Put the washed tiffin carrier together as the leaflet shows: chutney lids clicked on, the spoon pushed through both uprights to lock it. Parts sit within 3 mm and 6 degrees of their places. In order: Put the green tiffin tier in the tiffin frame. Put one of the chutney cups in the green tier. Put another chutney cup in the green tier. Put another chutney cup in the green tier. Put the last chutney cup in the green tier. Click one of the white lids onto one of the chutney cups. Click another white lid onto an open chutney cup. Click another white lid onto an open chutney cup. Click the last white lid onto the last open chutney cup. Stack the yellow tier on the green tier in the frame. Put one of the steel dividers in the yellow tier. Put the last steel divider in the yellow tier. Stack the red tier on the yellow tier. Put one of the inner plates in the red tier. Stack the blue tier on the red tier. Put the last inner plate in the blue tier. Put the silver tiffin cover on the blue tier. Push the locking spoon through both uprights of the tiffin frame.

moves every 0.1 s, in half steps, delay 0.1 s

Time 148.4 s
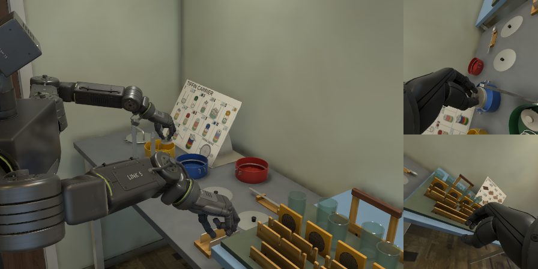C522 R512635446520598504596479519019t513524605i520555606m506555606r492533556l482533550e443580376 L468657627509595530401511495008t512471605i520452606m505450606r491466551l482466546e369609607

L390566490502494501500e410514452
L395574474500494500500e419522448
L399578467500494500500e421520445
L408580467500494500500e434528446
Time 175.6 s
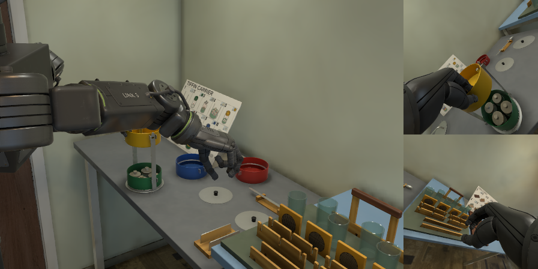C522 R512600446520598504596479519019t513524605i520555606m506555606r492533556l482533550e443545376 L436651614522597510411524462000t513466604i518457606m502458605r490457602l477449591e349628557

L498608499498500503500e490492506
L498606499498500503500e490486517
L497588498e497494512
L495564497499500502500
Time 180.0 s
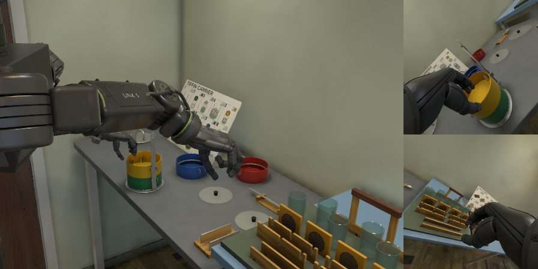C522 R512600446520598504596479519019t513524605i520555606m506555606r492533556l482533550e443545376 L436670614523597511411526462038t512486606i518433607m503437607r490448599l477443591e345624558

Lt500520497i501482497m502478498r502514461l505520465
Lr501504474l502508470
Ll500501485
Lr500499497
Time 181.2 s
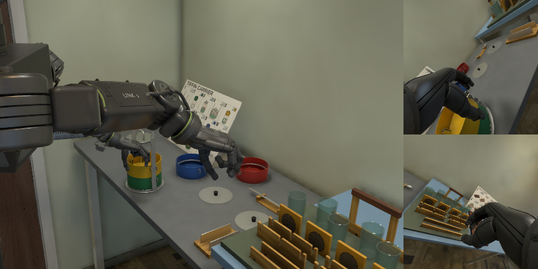C522 R512600446520598504596479519019t513524605i520555606m506555606r492533556l482533550e443545376 L449672594522597506403523489052t513496605i519432606m506431605r492466556l482468550e348625561

L579508388499548506500t500490500i500512500m500512500
L583508393499548506500t500488500i500505500m500505500
L586508395501548505500t500489500i500505500m500505500
L590510400501548505500t500489500
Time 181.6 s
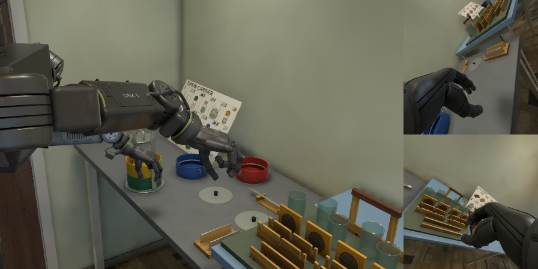C522 R512600446520598504596479519019t513524605i520555606m506555606r492533556l482533550e443545376 L463674574519598500403519517030t513485605i519443606m506443605r492466556l482468550e358629566

L595510405501548505500t500493499i500507499m500506499r500500499
L600508410499550506500t500499500i500501500m500501500r499500500e630524531
L606508413499550506500t500498499i500501499m500501499r499500500
L610508418499548506500t500499500i500498500m500498500r500500501
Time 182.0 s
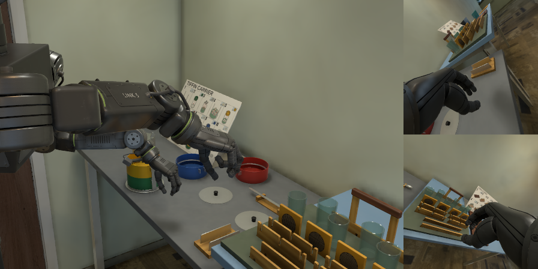C522 R512600446520598504596479519019t513524605i520555606m506555606r492533556l482533550e443545376 L480676558515599496412515544019t513478604i520447605m506447605r491466555l482468550e376634573

L613508420501548505500t500498500
L616506424501548505500
L615508425501548505500
L604512433500544504500
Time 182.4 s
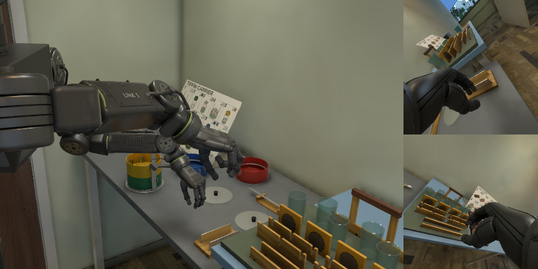C522 R512600446520598504596479519019t513524605i520555606m506555606r492533556l482533550e443545376 L499679544509599494427511568019t513476604i520445605m506445605r492466556l482468550e403636573

L586518443501540503500
L559532458499526502500
L536544474
L514536487
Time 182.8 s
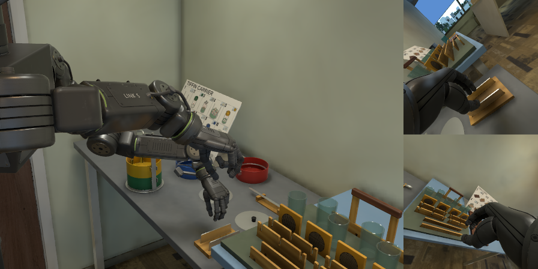C522 R513600446520598504596479519019t513524605i520555606m506555606r492533556l482533550e443545376 L514683535504600492443509582018t513476604i520445605m506445605r492466556l482468550e426633566

L504518498501500498500
hold
hold
hold
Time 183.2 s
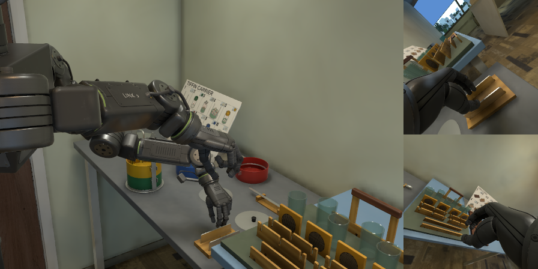C522 R512600446520598504596479519019t513524605i520555606m506555606r492533556l482533550e443545376 L515687534505600492444509582018t513476604i520445605m506445605r492466556l482468550e429633563

L500520500503500499500
L502540501
L500550500
L499542502
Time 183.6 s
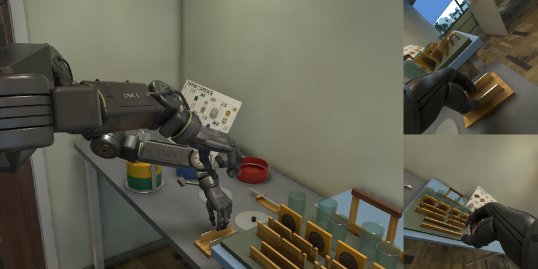C522 R512600446520598504596479519019t513524605i520555606m506555606r492533556l482533550e443545376 L516691534505600493444509582018t513476604i520445605m506445605r492466556l482468550e430633561

L497526501
hold
hold
hold
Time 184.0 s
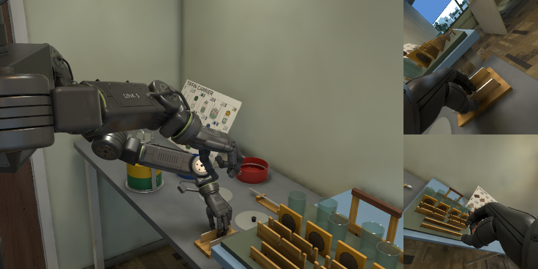C522 R512600446520598504596479519019t513524605i520555606m506555606r492533556l482533550e443545376 L516696534505600493444508582018t513476604i520445605m506445605r492466556l482468550e432633559

Lt500498500i500502500m500502500
Lt500496500i500504500m500504500
Lt500496500i500504500m500504500
Lt500496500i500505500m500505500
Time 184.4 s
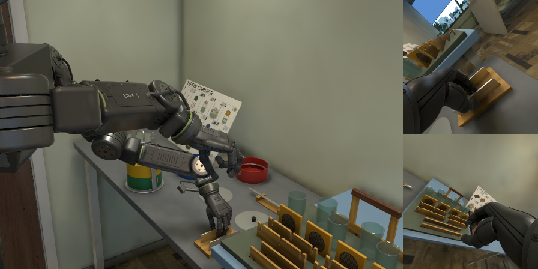C522 R512600446520598504596479519019t513524605i520555606m506555606r492533556l482533550e443545376 L516696534505600493444508582014t513474604i520448605m506448605r492466556l482468550e432633559

Lt500496500i500505500m500505500
Lt500496500i500505500m500505500
Lt500496500i500505500m500505500
Lt500496500i500505500m500505500
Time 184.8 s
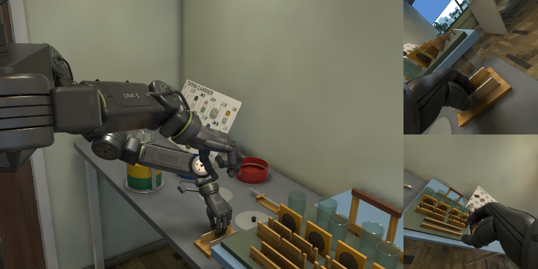C522 R512600446520598504596479519019t513524605i520555606m506555606r492533556l482533550e443545376 L516696534505600493444508582004t513469604i520453605m506453605r492466556l482468550e432633559

Lt500496500i500504500m500504500
Lt500495499i500502499m499502499r500500499
Lt501487495i498505497m499505497r500500498l500499499
Lt502479490i497509495m499508494r500500497l501500498
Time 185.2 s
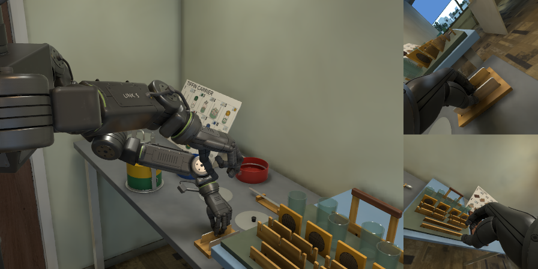C522 R512600446520598504596479519019t513524605i520555606m506555606r492533556l482533550e443545376 L516696534505600493444508582000t513468605i520456606m505456606r492466556l482468550e432633559

L497496501t503479490i497510495m499509494
L494472503t503479490i498511495m499511494r500500497l501500498
L488446509500498500500l501500498
L473432523500486500500r500500498
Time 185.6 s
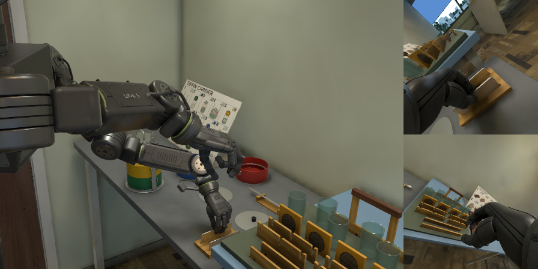C522 R512600446520598504596479519019t513524605i520555606m506555606r492533556l482533550e443545376 L515694534505600493444508582000t513466604i519456605m505456605r492466552l483467547e431633560

L456432537500474500500t502480491r500500498l500500498
L435438552500464500500e406514550
L424442563498460499500e396510548
L423452564498458499500r500500498l500499498e395506541
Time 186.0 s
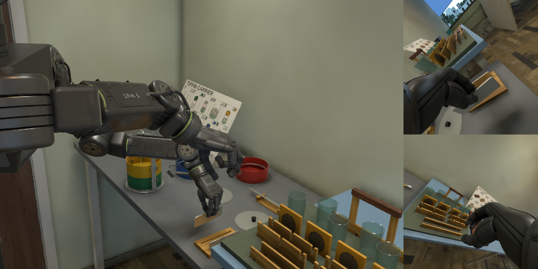C522 R512600446520598504596479519019t513524605i520555606m506555606r492533556l482533550e443545375 L507682541506600495432508572000t513466604i520456605m506456605r492467550l482467545e419634568

L427464562500458500500e403502532
L426474564499458502500
L420478567499456502500
L415478571500454500500r500499499l500499499
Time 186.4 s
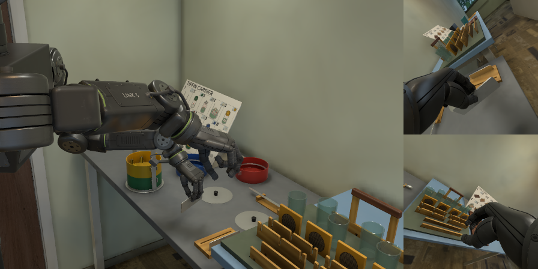C522 R512600446520598504596479519019t513524605i520555606m506555606r492533556l482533550e443545376 L495676552508600496415509553000t513466604i520456605m506456605r492467549l482466543e401635575

L411478573500454500500
L412478576502454501500e397492491
L411478578502454501500e403490481
L412480576502454501500i497511496r499499499e405490473
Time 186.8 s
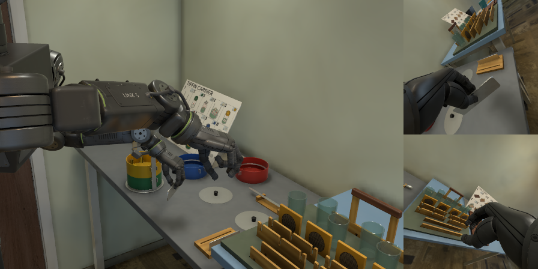C522 R512600446520598504596479519019t513524605i520555606m506555606r492533556l482533550e443545376 L480672565509600498404509528000t513466604i520456605m506456605r492466548l482465543e382634576

L410480575502454501500e410486468
L410480575500454500500e415486463
L409478577500454500500
L409480577502454501500
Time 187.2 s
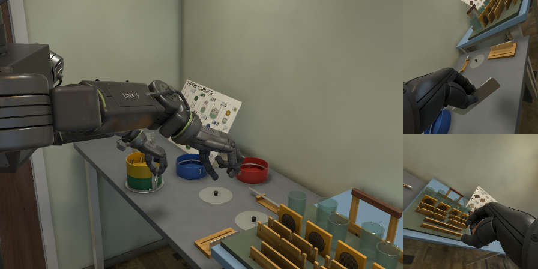C522 R512600446520598504596479519019t513524605i520555606m506555606r492533556l482533550e443545376 L465668578509600500400509500000t513466604i519456606m506456605r491465547l482465543e366631571

L412480576502454501500
L418482570502454501500
L422486566502454501500
L420494567501456503500
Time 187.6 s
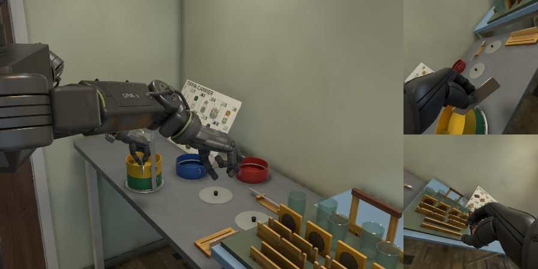C522 R512600446520598504596479519019t513524605i520555606m506555606r492533556l482533550e443545376 L450665591509600502404509473000t513466604i519456606m506456605r491465547l482465543e354628563

L414502573502458501500
L420512578500458500500
L436518579500458500500e489496482
L477518577500468500500e511500520
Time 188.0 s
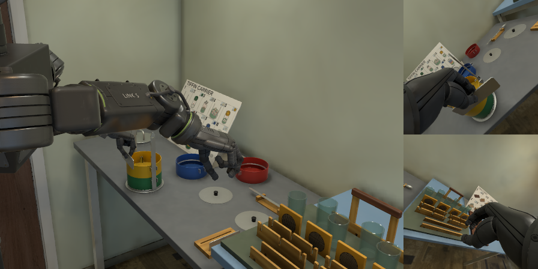C522 R512600446520598504596479519019t513524605i520555606m506555606r492533556l482533550e443545376 L437665604508600504414509450000t513466604i519456606m506456605r491465547l482465543e347626556

L518512573502482501500e532506549
L547506566
L561502558
L566500554
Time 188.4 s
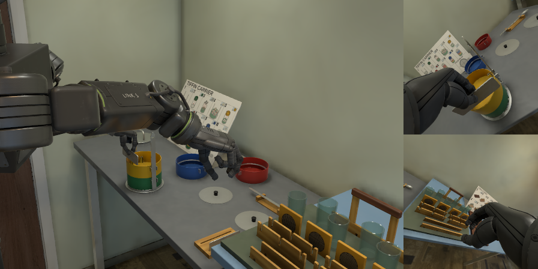C522 R512600446520598504596479519019t513524605i520555606m506555606r492533556l482533550e443545376 L440667616507600505420509441000t513466604i519456606m506456605r491465547l482465543e351627562

L566498550
L558498543
L546496536
L527498520
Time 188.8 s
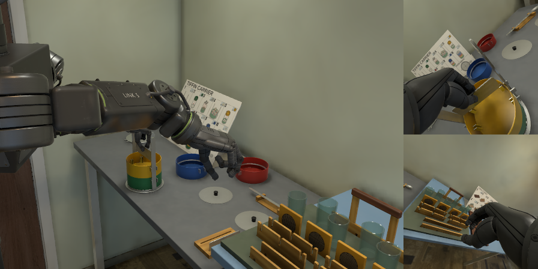C522 R512600446520598504596479519019t513524605i520555606m506555606r492533556l482533550e443545376 L451668625507600505420509441000t513466604i519456606m506456605r491465547l482465543e363629572

L511498509
hold
hold
hold
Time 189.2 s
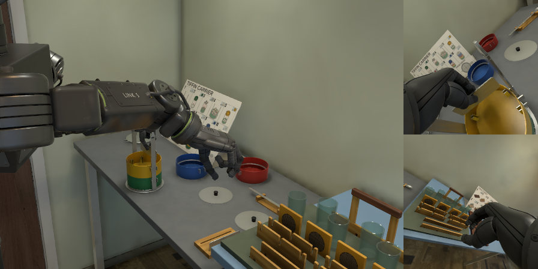C522 R512600446520598504596479519019t513524605i520555606m506555606r492533556l482533550e443545376 L454667627507600506420509441000t513466604i519456606m506456605r491465547l482465543e366630574

L497510498502500497500
L496522500502500492500
L494528499503500490500
L494526499503500490500
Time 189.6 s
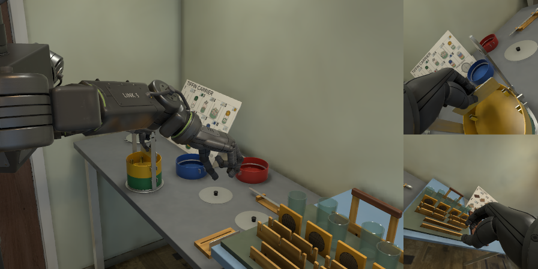C522 R512600446520598504596479519019t513524605i520555606m506555606r492533556l482533550e443545376 L454670627510599507420512441000t513466604i519456606m506456605r491465547l482465543e366630573

L495522497
L497520498
hold
hold
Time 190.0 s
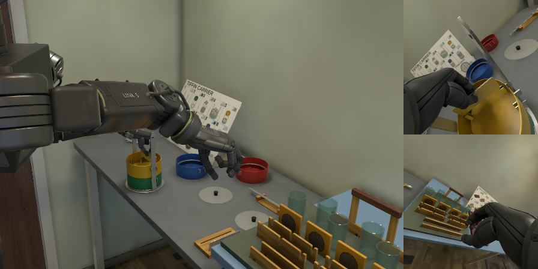C522 R512600446520598504596479519019t513524605i520555606m506555606r492533556l482533550e443545376 L453674627513599508420515441000t513466604i519456606m506456605r491465547l482465543e365631570

L498500499
hold
hold
L498500499499500497500
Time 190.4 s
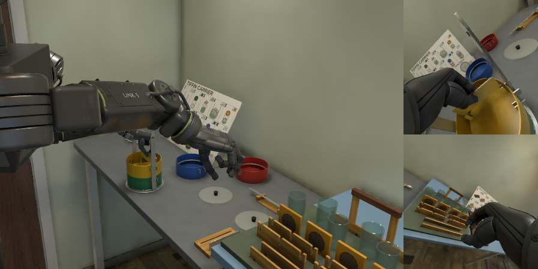C522 R512600446520598504596479519019t513524605i520555606m506555606r492533556l482533550e443545376 L453675627513599508420515441000t513466604i519456606m506456605r491465547l482465543e366632570

L498500499499502497500
L497504501499502497500
L497504501
L498506499
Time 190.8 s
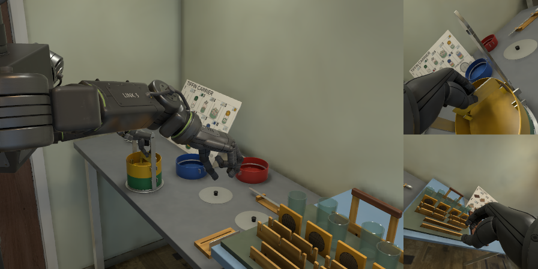C522 R512600446520598504596479519019t513524605i520555606m506555606r492533556l482533550e443545376 L453675627514599507420516442000t513466604i519456606m506456605r491465547l482465543e365631570

L498504499
hold
L498500499
hold
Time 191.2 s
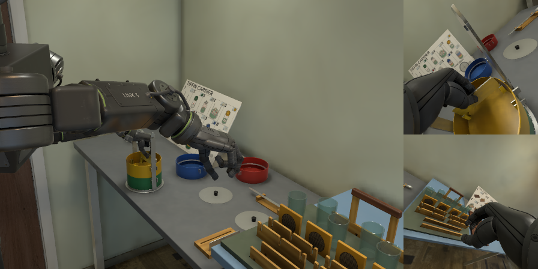C522 R512600446520598504596479519019t513524605i520555606m506555606r492533556l482533550e443545376 L453676627514599507420516442000t513466604i519456606m506456605r491465547l482465543e365631570

hold
L497506498
L497512498
L497518498
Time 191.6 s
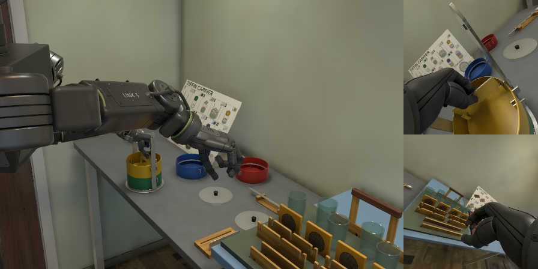C522 R512600446520598504596479519019t513524605i520555606m506555606r492533556l482533550e443545376 L453677627514599507420516442000t513466604i519456606m506456605r491465547l482465543e365632570

L497520501
L497518501
L498516499
L498512499
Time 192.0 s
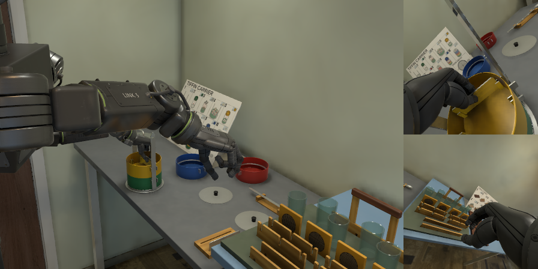C522 R512600446520598504596479519019t513524605i520555606m506555606r492533556l482533550e443545376 L453680627514599507420516442000t513466604i519456606m506456605r491465547l482465543e366632570

L498508499
L498504499
hold
hold
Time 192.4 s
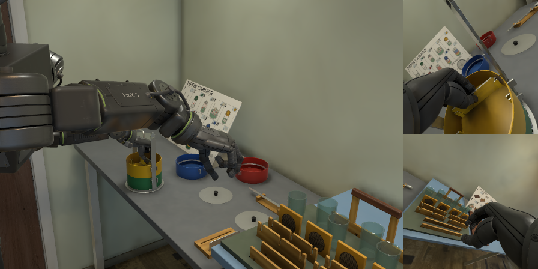C522 R512600446520598504596479519019t513524605i520555606m506555606r492533556l482533550e443545376 L453682627515599507420516442000t513466604i519456606m506456605r491465547l482465543e366632569

Lt501490496i499506497m499505497
Lt501500500i500501500m500501500
Lt500501500i500499500m500499500
Lt500501500i500498500m500498500
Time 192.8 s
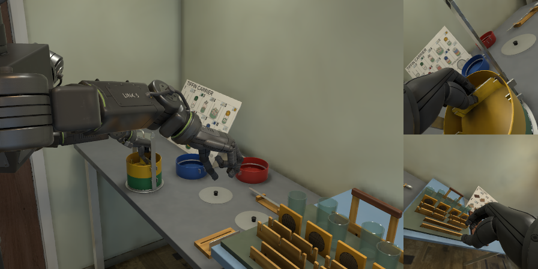C522 R512600446520598504596479519019t513524605i520555606m506555606r492533556l482533550e443545376 L453682627514599507420516442000t513468604i520456606m506456605r491465547l482465543e367632569

Lt500502500i500498500m500498500
Lt500502500i500497500m500497500
Lt500506500i500493500m500493500r500501503l500500502
Lt500505500l500501503
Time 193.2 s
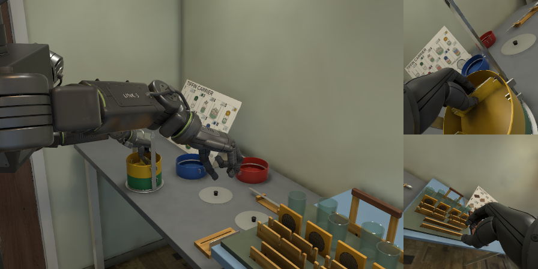C522 R512600446520598504596479519019t513524605i520555606m506555606r492533556l482533550e443545376 L453682627514599507420516442005t513470604i519453606m506453605r491465547l482465543e367632569

Lt500503500r500501506l501502505
Ll500501503
L498486499l500500503
L498460499r500500502l500500502
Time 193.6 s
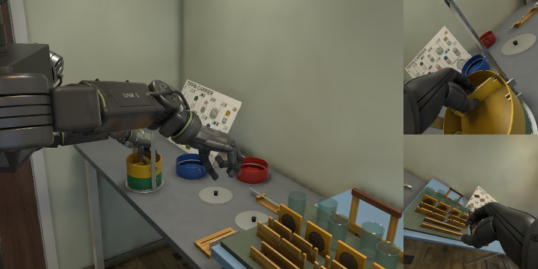C522 R512600446520598504596479519019t513524605i520555606m506555606r492533556l482533550e443545376 L453682627514599507420516442014t513474604i519447606m506447605r491466553l482467547e367632569

L484442488m499500500r500500502
L460438472
L435452449l500500501
L421472424r500500501
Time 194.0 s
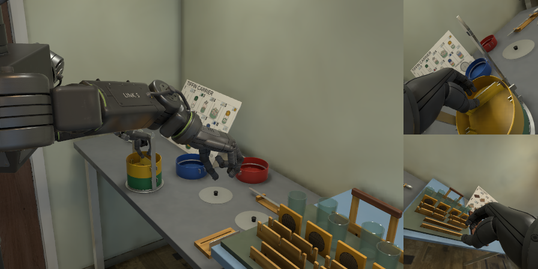C522 R512600446520598504596479519019t513524605i520555606m506555606r492533556l482533550e443545376 L450673624514599507420516442014t513474604i519447606m505447605r491466555l482467549e362631569

L431488412500508500500
L461496408500518500500
L500496408499530502500
L535496404499540502500
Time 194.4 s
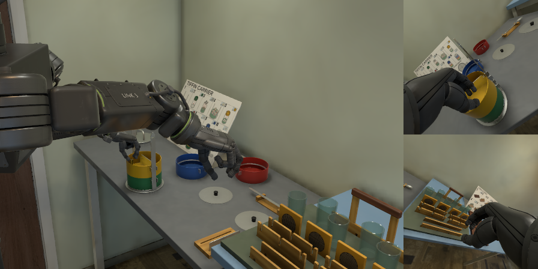C522 R512600445520598504596479519019t513524605i520555606m506555606r492533556l482533550e443545376 L440670609515599507417516447014t513474604i519447606m505447605r491466556l482467550e350627558

L554496399499544502500
L563494395499546502500
L567494393499546502500
L568494394501548503500
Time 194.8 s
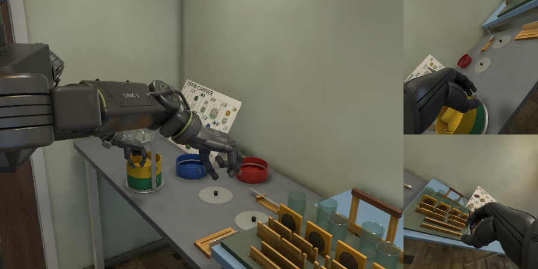C522 R512600446520598504596479519019t513524605i520555606m506555606r492533556l482533550e443545376 L449670592514599504406515470014t513474604i519447606m505447605r491466556l482467550e349626560

L570496395502548501500
L573498399500548500500
L576500401499546502500
L578502404499546502500
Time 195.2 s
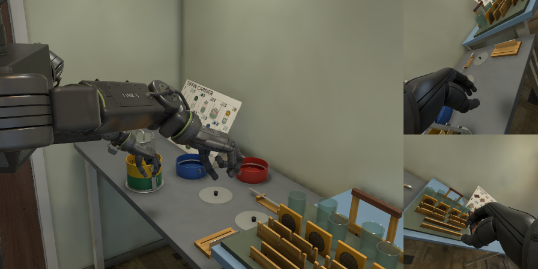C522 R512600446520598504596479519019t513524605i520555606m506555606r492533556l482533550e443545376 L462669574514599501401514497014t513474604i519447606m505447605r491466556l482467550e357629567

L583506409499546502500
L583508412499548502500e605520533
L589510415499548502500
L589512418502548501500
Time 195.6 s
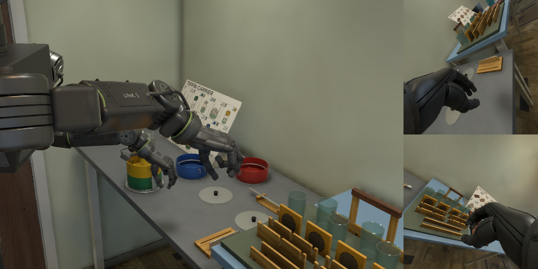C522 R512600446520598504596479519019t513524605i520555606m506555606r492533556l482533550e443545376 L476671558512599497404512525014t513474604i519447606m505447605r491466556l482467550e373632574

L594514421502546501500
L597516424500546500500
L600518426500546500500
L601520429500546500500e637500471
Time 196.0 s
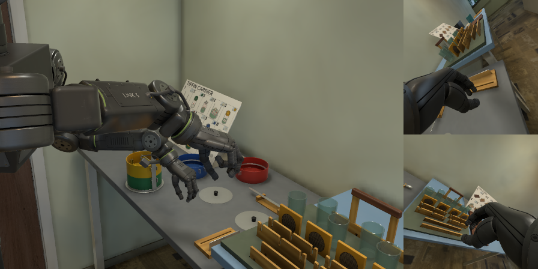C522 R512600446520598504596479519019t513524605i520555606m506555606r492533556l482533550e443545376 L493674544509599495414510550014t513474604i519447606m505447605r491466556l482467550e394635576

L601520429500546500500e639496456
L602520427500546500500e639488444
L595522432502544501500e632480440
L580526442502540501500
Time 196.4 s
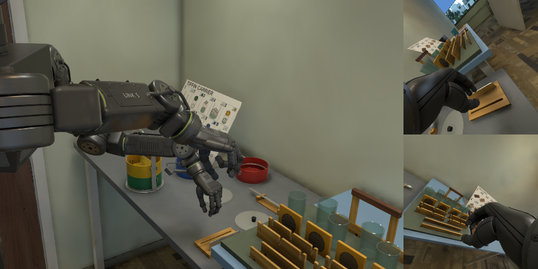C522 R512600446520598504596479519019t513524605i520555606m506555606r492533556l482533550e443545376 L511678532506600493431509572014t513474604i519447606m505447605r491466556l482467550e418634570

L556534459500530500500
L534546473
L517544487501506498500
L506528494
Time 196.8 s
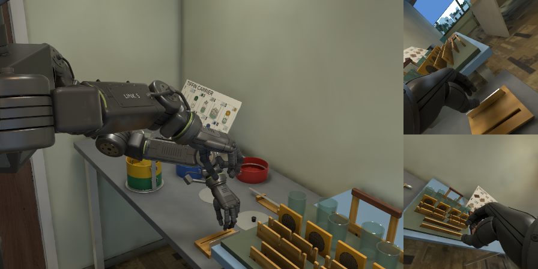C522 R512600446520598504596479519019t513524605i520555606m506555606r492533556l482533550e443545376 L521685525504600492444509582014t513474604i519447606m505447605r491466556l482467550e435631560

hold
hold
hold
L499518502t500502500i500498499m500498500
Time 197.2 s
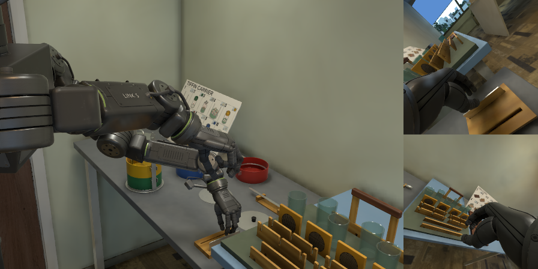C522 R512600446520598504596479519019t513524605i520555606m506555606r492533556l482533550e442545376 L521687524505600493444508582014t513474604i519447606m505447605r491466556l482467550e436630558

L501538503
L502546501498498499500
L502542501
L500526500
